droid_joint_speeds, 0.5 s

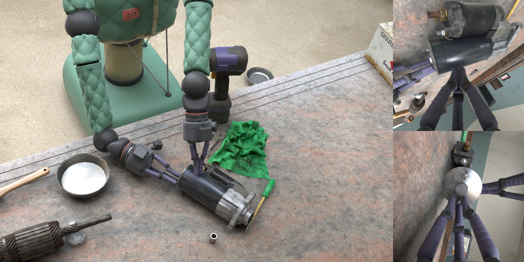R joints 25 93 26 15 103 55 -106, 781 -169 491, 83 55 -9, -33 61 71, 15. L joints -15 99 -2 31 -36 24 4, 815 -118 546, 57 -19 -80, 51 84 16, 2. Torso joints 21. Camera 1490 -629 1648, -54 39 -74, 48 87 11

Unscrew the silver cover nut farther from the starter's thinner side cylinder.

[0.00, 0.02, -0.32, 0.47, 0.10, 0.05, 1.90, 0.85, 0.00, 0.00, 0.00, 0.00, 0.00, 0.00, 0.00, 1.00, 0.000]
